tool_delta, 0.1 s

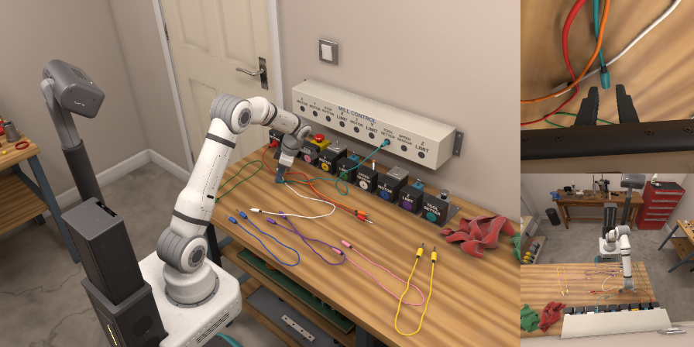R -31 1074 1454, -37 93 6, -18 0 -98, 22. Base. Camera 1110, -5 59 81, 100 9 0

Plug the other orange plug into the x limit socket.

R504499511 B500500500
